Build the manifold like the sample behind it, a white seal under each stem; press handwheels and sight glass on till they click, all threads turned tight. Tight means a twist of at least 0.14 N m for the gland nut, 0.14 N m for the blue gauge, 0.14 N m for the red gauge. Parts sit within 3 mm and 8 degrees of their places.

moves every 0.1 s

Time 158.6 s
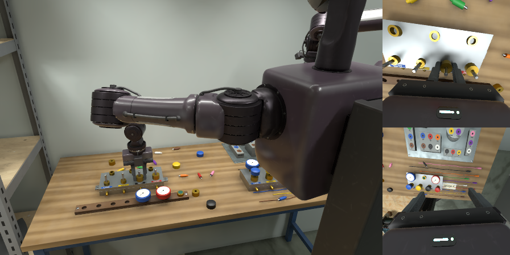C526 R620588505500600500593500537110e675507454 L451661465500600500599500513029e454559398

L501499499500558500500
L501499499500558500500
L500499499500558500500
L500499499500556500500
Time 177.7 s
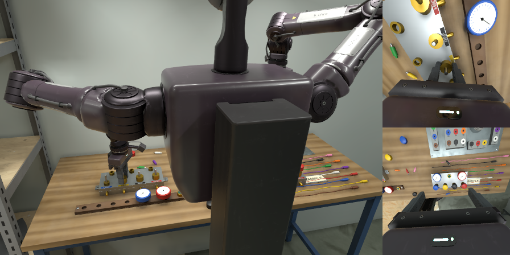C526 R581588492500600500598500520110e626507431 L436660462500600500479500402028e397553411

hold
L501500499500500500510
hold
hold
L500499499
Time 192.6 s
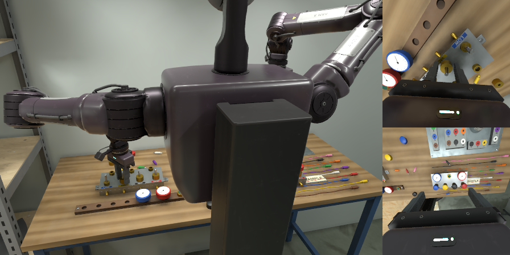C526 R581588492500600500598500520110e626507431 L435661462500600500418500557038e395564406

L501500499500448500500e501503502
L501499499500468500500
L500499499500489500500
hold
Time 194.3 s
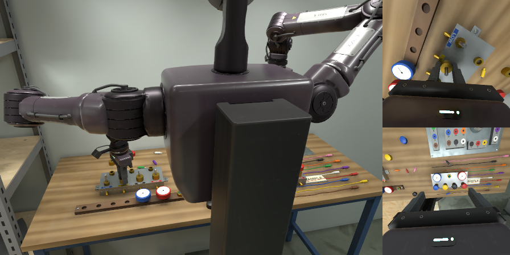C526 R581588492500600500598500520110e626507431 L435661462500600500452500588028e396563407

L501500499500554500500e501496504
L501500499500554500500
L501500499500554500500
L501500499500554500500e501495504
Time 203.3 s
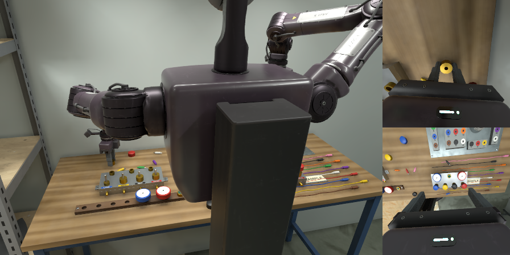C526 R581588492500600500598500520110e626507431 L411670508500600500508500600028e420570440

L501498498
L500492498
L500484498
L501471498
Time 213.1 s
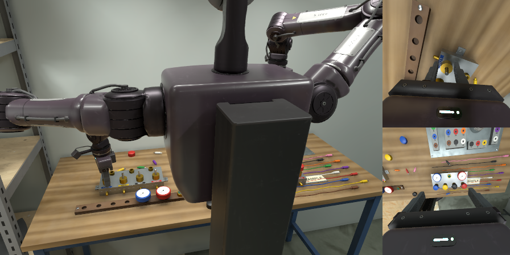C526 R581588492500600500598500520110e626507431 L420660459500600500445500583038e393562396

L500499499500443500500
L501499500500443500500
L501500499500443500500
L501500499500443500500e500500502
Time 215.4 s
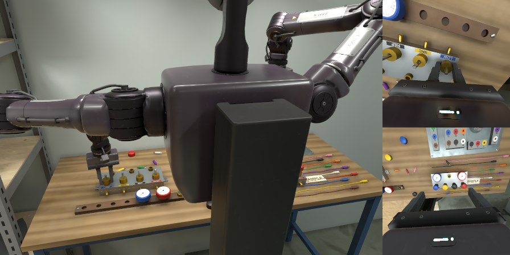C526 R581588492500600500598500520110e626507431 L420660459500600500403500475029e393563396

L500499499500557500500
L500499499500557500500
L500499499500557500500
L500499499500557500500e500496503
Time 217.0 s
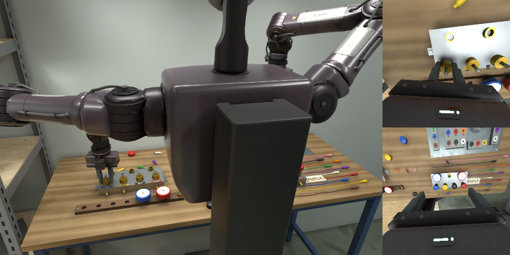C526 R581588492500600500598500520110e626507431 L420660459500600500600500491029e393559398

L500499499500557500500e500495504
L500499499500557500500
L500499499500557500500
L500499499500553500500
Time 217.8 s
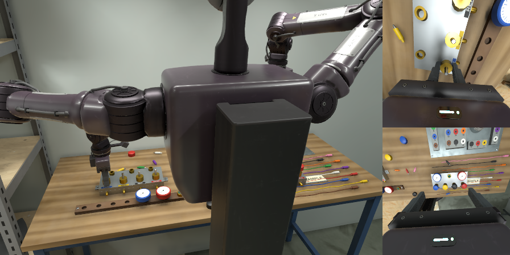C526 R581588492500600500598500520110e626507431 L420660459500600500530500405029e393557399

hold
L500499499500500500510
L500499499500500500509
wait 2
L501499499500496500500
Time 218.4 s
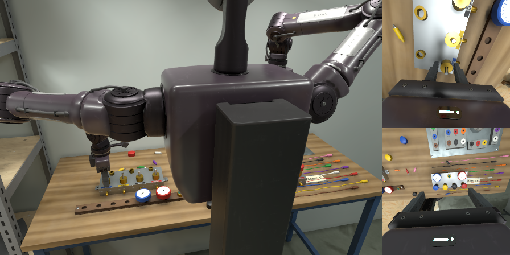C526 R581588492500600500598500520110e626507431 L420660459500600500530500405038e393557399

L501499499500476500500e500500503
L501500499500455500500
L501500499500446500500
L500499498500444500500e500502502
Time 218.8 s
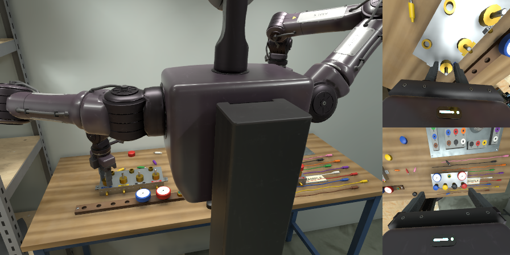C526 R581588492500600500598500520110e626507431 L420660459500600500577500436038e393558398

L500499499500444500500
L501499499500444500500
L500500499500444501500
L500499499500444501500
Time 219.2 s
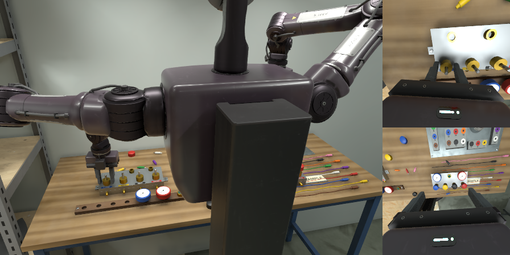C526 R581588492500600500598500520110e626507431 L420660459500600500599500516038e393559398

L501499499500444500500e500500502
L501499499500444500500
L501499500500444500500
L500500499500444500500
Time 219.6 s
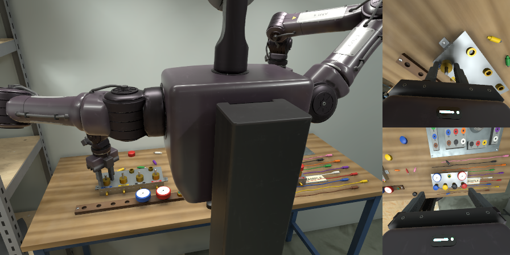C526 R581588492500600500598500520110e626507431 L420660459500600500552500585038e393560397

L500499499500444500500
L501499499500444500500
L501499499500444500500e500499502
L500500499500444500500
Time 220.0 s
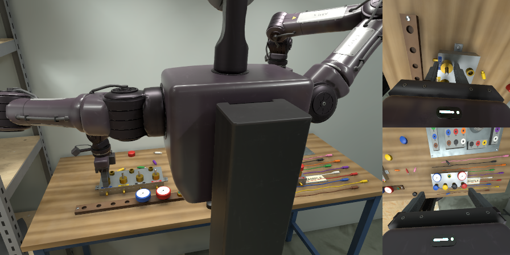C526 R581588492500600500598500520110e626507431 L420660459500600500469500595038e393561397

L500499500500445500500
L500499499500444500500
L501499499500444500500
L501500499500444500500
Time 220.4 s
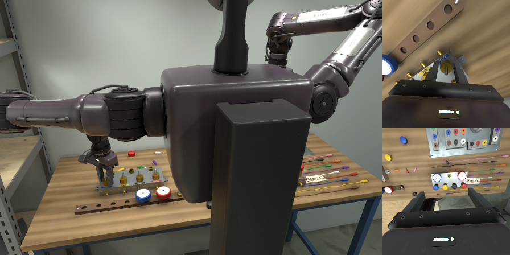C526 R581588492500600500598500520110e626507431 L420660459500600500408500540038e393563396

L500500499500444500500e501502503
L500499499500448500485
L501499499500468500500
L501499498500489500500
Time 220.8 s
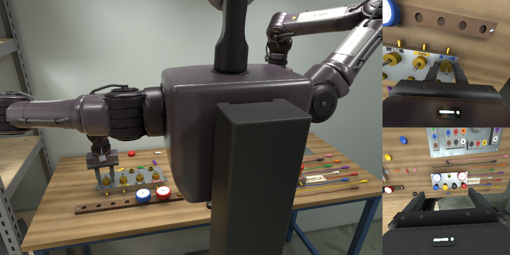C526 R581588492500600500598500520110e626507431 L420660459500600500404500471038e393563396

hold
hold
hold
L500499500500504500500
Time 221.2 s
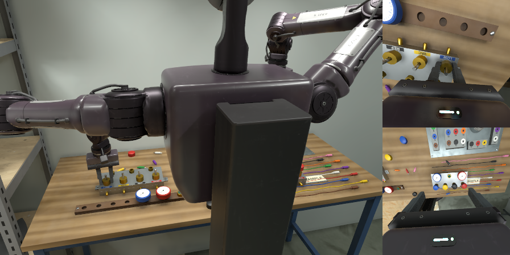C526 R581588492500600500598500520110e626507431 L420660459500600500405500469029e393563396

L500499500500524500493
L500500500500545500504
L500500500500554500500e500497503
L500500500500556500500
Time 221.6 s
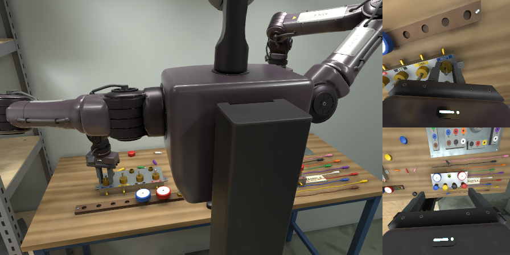C526 R581588492500600500598500520110e626507431 L420660459500600500403500525029e393563396

L500500500500556500500
L501500499500556500500e500497502
L501500499500556500500
L501500499500556500500
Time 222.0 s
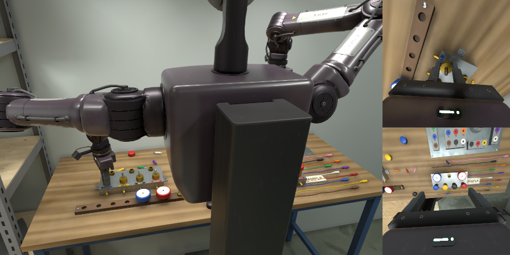C526 R581588492500600500598500520110e626507431 L420660459500600500456500590029e393562397

L501500499500556500500
L501500499500556500500e500495503
L501500499500556500500
L501500498500556500500
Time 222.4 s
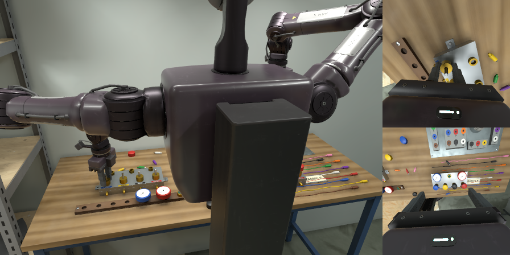C526 R581588492500600500598500520110e626507431 L420660459500600500539500592029e393560398

L501500498500556500500
L501500498500556500500
L501500498500557500500e500495503
L501500498500556500500
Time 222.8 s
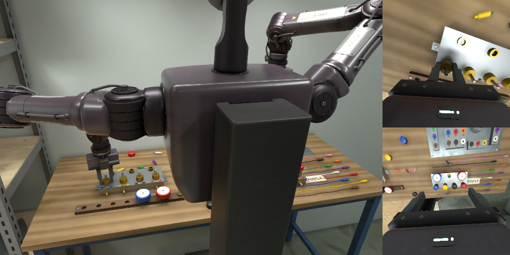C526 R581588492500600500598500520110e626507431 L420661459500600500595500531029e393559398

L501499498500556500500
L500500498500556500500
L500500498500556500500
L500499498500556500500e500495505
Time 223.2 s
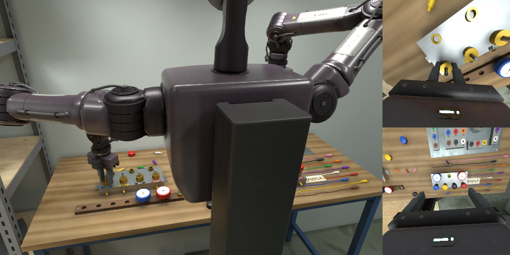C526 R581588492500600500598500520110e626507431 L420661459500600500586500448029e393558398

L500499498500556500500
L500499498500552500500
L499499498500532500500
L499499498500511500500
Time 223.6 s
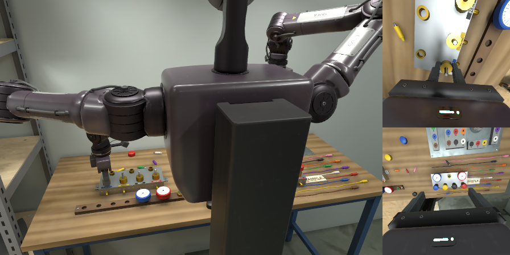C526 R581588492500600500598500520110e626507431 L420661459500600500532500405029e393557399

hold
hold
L499499498500499501510
L499499498500499501509
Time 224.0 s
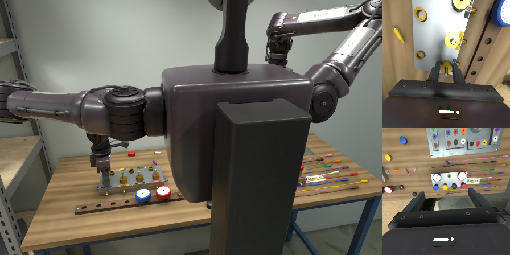C526 R581588492500600500598500520110e626507431 L420661459500600500530500405029e393557399

hold
hold
hold
hold
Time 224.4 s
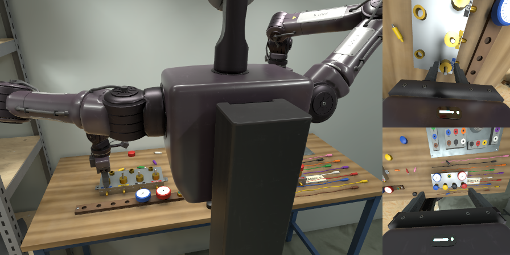C526 R581588492500600500598500520110e626507431 L420661458500600500531500405038e393557399

L501500500500496500500
L501500500500476500500
L500499500500455500500
L500499499500446500500e500501501
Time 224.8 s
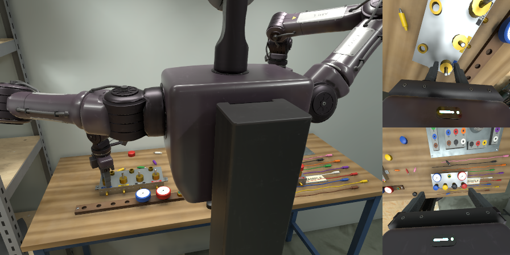C526 R581588492500600500598500520110e626507431 L420661459500600500562500422038e393558399

L500499499501445500500
L501499499501444500500
L501500499500444500500
L501499499500444500500e500502502
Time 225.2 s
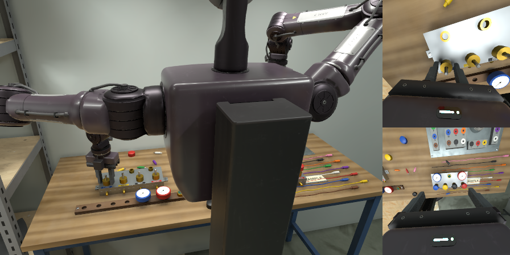C526 R581588492500600500598500520110e626507432 L420661459500600500600500495038e393559398

L500499499500444500500
L500499499500444500500
L500499499500444500500
L501500499500444500500e500500502
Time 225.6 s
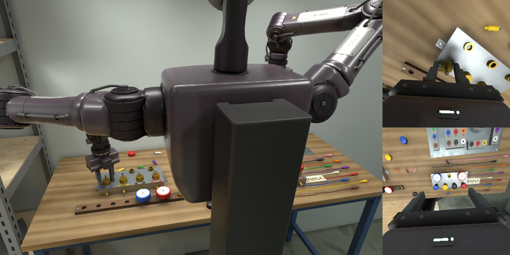C526 R581588492500600500598500520110e626507431 L420661459500600500569500572038e393560397

L501500499500444500500
L501499500500444500500
L500499499500444500500
L500499499500444500500
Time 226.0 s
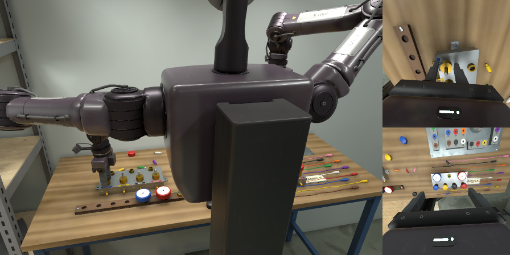C526 R581588492500600500598500520110e626507431 L420661459500600500491500600038e393561397

L501500499500444500500
L501499499500444500500e500499502
L500499499500444500500
L500499500500444500500
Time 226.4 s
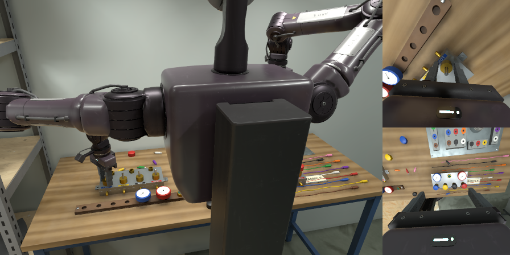C526 R581588492500600500598500520110e626507431 L420661459500600500418500558038e393562397

L500500499500444500500
L501499499500445500500
L501499498500448500500
L500499499500468500500
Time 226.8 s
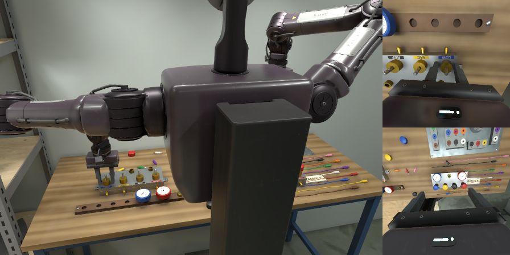C526 R581588492500600500598500520110e626507431 L420661459500600500402500479038e393564396

L500499499500489500500
hold
L501500499
hold
hold
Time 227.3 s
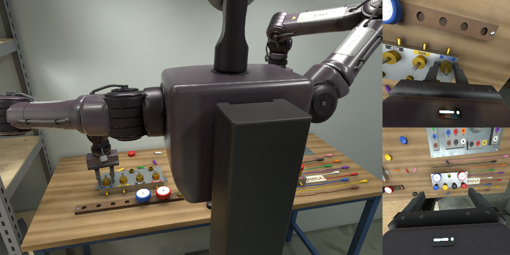C526 R581588492500600500598500520110e626507431 L420661459500600500405500469038e393564396

L500499499500500500482
hold
hold
hold
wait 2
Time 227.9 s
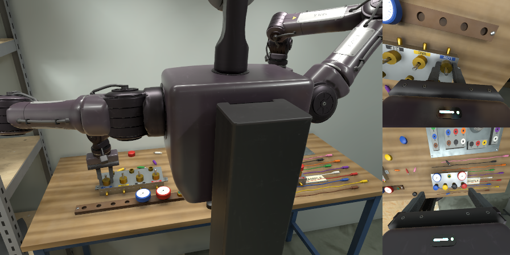C526 R581588492500600500598500520110e626507431 L420661459500600500405500469029e393564396

L500499499500512500500
L500499499500534500500e500496503
L500499499500549500500
L500499499500553500500
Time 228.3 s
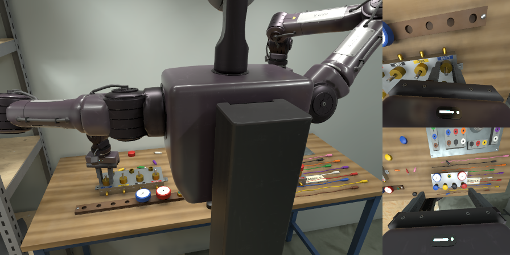C526 R581588492500600500598500520110e626507431 L420661459500600500401500513029e393563396

L500499499501554500500
L500499499500554500500
L501499499500554500500e501495506
L501499499500554500500
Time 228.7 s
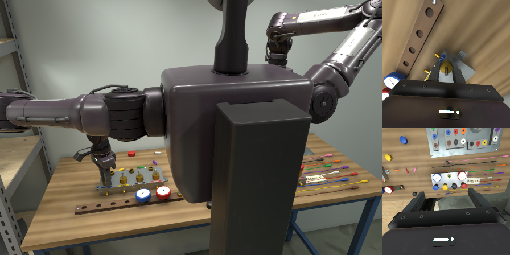C526 R581588492500600500598500520110e626507431 L420661459500600500442500581029e393562397

L501499499500554500500
L501499499500554500500
L501499499500554500500
L501499499500554500500
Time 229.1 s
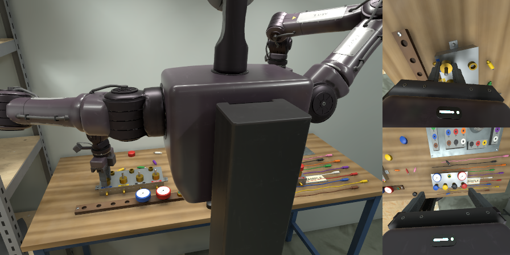C526 R581588492500600500598500520110e626507431 L420661459500600500521500598029e393561397

L501499498500554500500e501496505
L501499498500554500500
L501499498500553500500
L501499498500553500500
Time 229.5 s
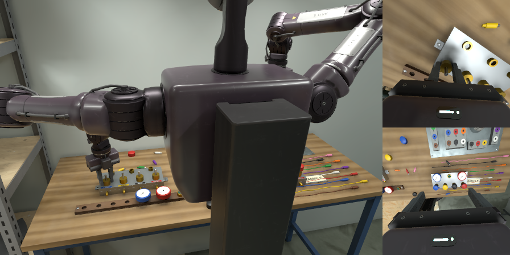C526 R581588492500600500598500520110e626507431 L420661459500600500586500552029e393560398

L501499498500554500500
L500499498500554500500e500495503
L500499498500554500500
L500499498500554500500
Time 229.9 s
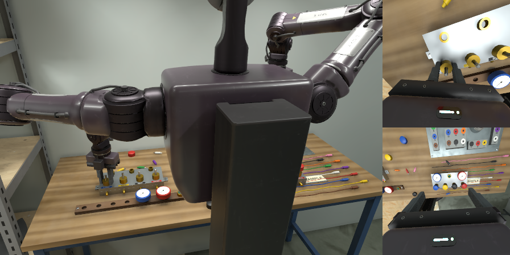C526 R581588492500600500598500520110e626507431 L420661459500600500596500472029e393558398

L500499498500554500500
L500499498500554500500e500496504
L500499498500547500500
L500499498500535500500
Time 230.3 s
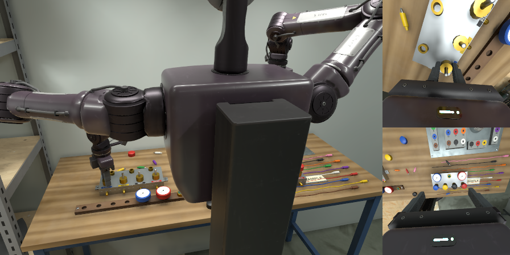C526 R581588492500600500598500520110e626507431 L420661459500600500549500413029e393557399

L500499498500522500500
L500499499500510500500
hold
L501499499
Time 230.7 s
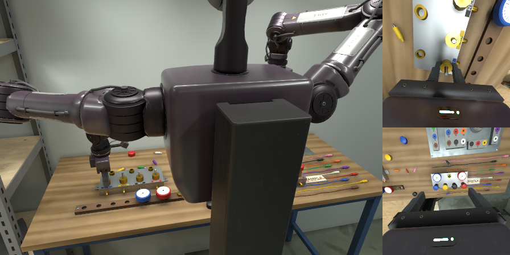C526 R581588492500600500598500520110e626507431 L420661459500600500531500405029e393557399

hold
L501499499500501500510
L501499499500501500509
hold
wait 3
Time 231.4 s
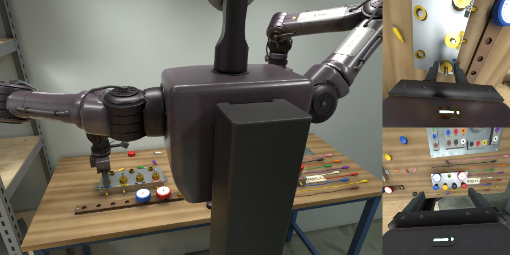C526 R581588492500600500598500520110e626507431 L420661459500600500531500405038e393557399

hold
hold
L500493499
L501484499500500500530
L501471499500499500500
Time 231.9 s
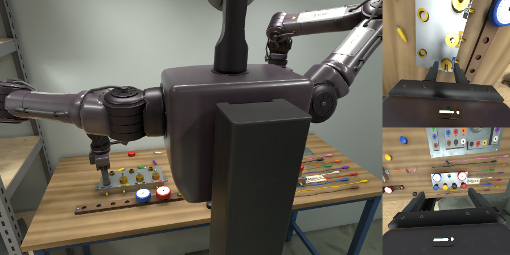C526 R581588492500600500598500520110e626507431 L420656459500600500531500405038e393556398

L503463498500496500500
L510466497500486500500e500490497
L518476495500475500500
L525489494500464500500
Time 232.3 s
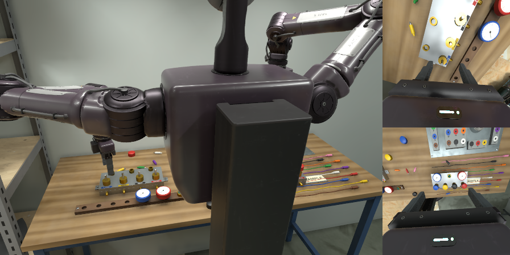C526 R581588492500600500598500520110e626507431 L425643458500600501556501417068e392553395

L531499493500456500500
L533503492499452500500
L533503492500451500500e504499518
L533503491500451500500e504499518
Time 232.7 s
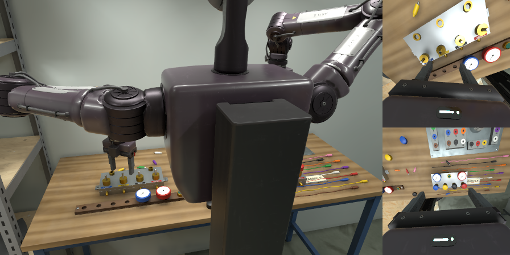C526 R581588492500600500598500520110e626507431 L440645454500600500597500475068e394553401

L533503491500452500500e506502521
L533503492500452499500e507504521
L533503492500451499500e510495525
L533503492500451500500e513495529
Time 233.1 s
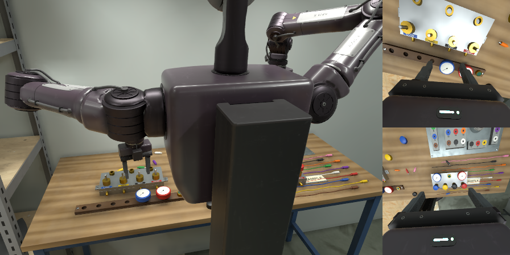C526 R581588492500600500598500520110e626507431 L454646451500600500588500547068e397553411

L532503492500451500500e514502528
L533503491500451500500e516503529
L532503492500452500500e519496531
L530503493500455500500e518497528
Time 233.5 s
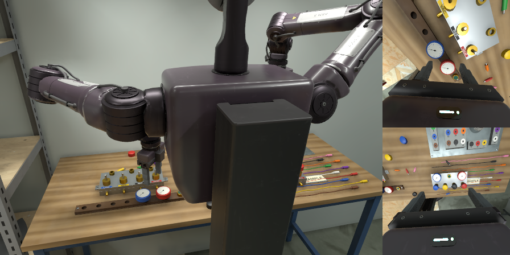C526 R581588492500600500598500520110e626507431 L469648448500600500535500594068e404553424

L527504493500460500500
L520511494500470500500
L512518496500481499500
L505517498501491499500
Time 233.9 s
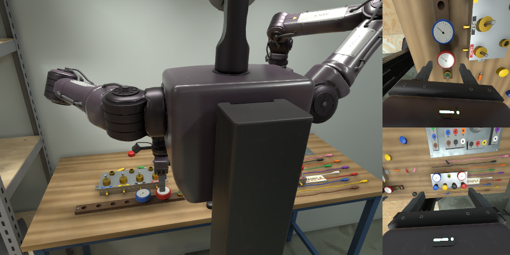C526 R581588492500600500598500520110e626507431 L477654446500600500496500600068e410557432

L500512499
L499506499500500500500
hold
hold
hold
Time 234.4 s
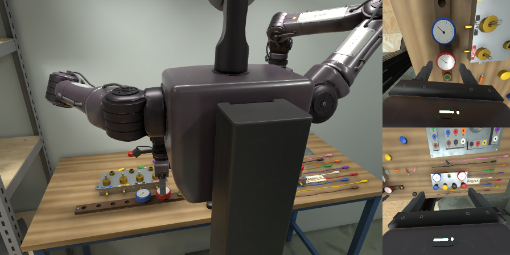C526 R581588492500600500598500520110e626507431 L477656446500600500495500600068e410559433

hold
hold
hold
hold
hold
L499500498
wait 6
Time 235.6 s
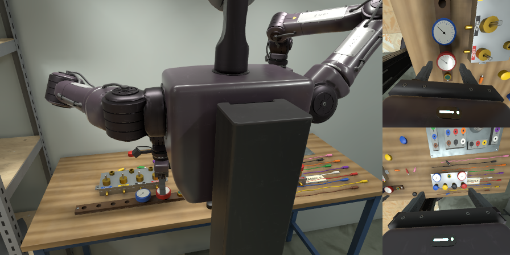C526 R581588492500600500598500520110e626507431 L476656446500600500495500600068e410559432

L500503499
L500508499
L499513500
L499515500
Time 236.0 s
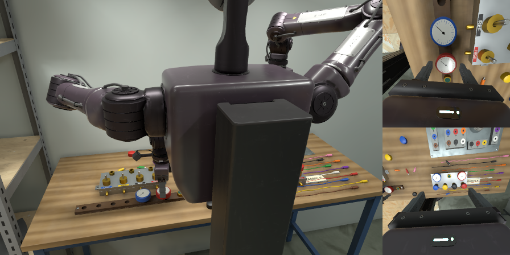C526 R581588492500600500598500520110e626507431 L476661447500600500495500600068e411561433

L500512499
L500507499
L500503499
hold
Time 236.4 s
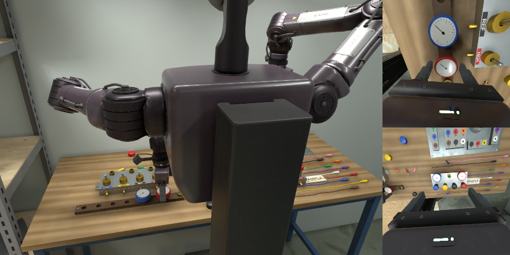C526 R581588492500600500598500520110e626507431 L477664446500600500495500600068e411563433

hold
L499500499500499500483
hold
L500499499
hold
